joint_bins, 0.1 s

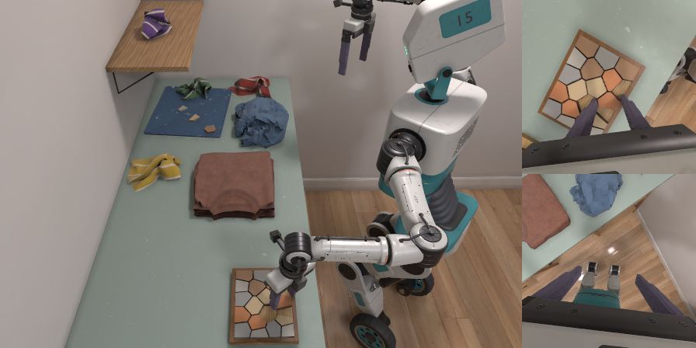R joints 153 8 -115 73 -28 100 -124, 368 -29 375, 0 0 -100, 0 -100 0, 128. L joints 92 134 -90 94 95 -86 -50, 104 679 35, 14 -2 -99, -18 -98 0, 56. Torso joints 266. Base. Camera -258 1198 1060, 48 -57 -67, -76 -65 0

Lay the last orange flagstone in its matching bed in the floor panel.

128 128 128 128 128 128 128 255 128 128 129 128 128 127 128 112 128 128 128 128
